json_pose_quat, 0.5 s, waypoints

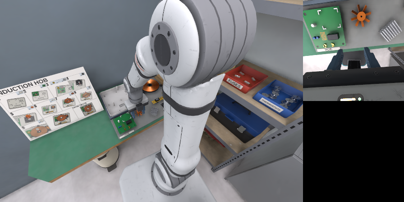R 377 26 105, -1 -1 -100, 11 -99 1, 50. Base. Camera -5 118 648, 60 -27 -75, -41 -91 0
{"arm": {"position": [0.377, 0.026, 0.105], "rotation": [0.005, 0.998, 0.055, -0.004], "gripper": 0.050}, "base": [0.000, 0.000, 0.000]}

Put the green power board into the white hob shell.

{"arm": {"position": [0.398, 0.084, 0.068], "rotation": [0.001, 0.998, 0.064, -0.002]}}
